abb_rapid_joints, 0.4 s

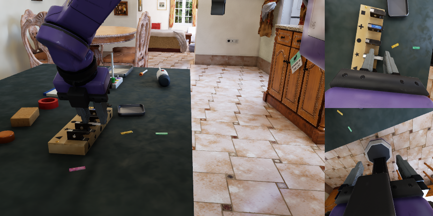R joints 139 33 70 119 101 97 -134, 353 -62 281, 0 0 -100, 0 -100 0, 94. L joints 116 30 31 81 -3 -50 112, 589 170 58, 6 -49 -87, -99 -13 0, 28. Torso joints 678. Camera 318 694 284, 21 -92 -34, -97 -23 2
T_ROB_R: MoveAbsJ [139.5,32.6,70.4,118.5,101.1,97.0,-134.4], vmax, fine, tool0;
T_ROB_R: g_MoveTo 94.0;
T_ROB_L: MoveAbsJ [115.7,29.6,31.1,80.7,-3.3,-49.5,112.1], vmax, fine, tool0;
T_ROB_L: g_MoveTo 28.4;
Set_torso [677.9];

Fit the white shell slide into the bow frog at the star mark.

T_ROB_L: MoveAbsJ [116.5,29.9,30.6,82.1,-5.0,-46.2,110.5], vmax, fine, tool0;
T_ROB_L: g_MoveTo 42.4;
